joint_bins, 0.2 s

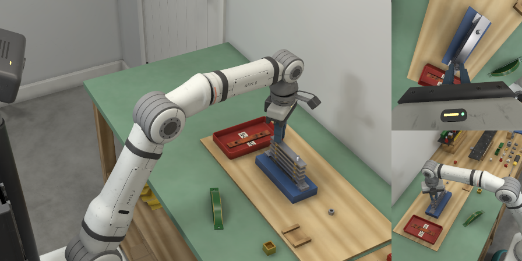R joints -6 25 70 0 85 -119, 634 62 131, 0 0 -100, -82 -58 0, 13. Torso joints 294. Base. Camera -149 -980 1154, 36 70 -62, 89 -46 -1

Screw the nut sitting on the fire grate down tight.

128 128 128 128 128 216 0 128 128 128 128
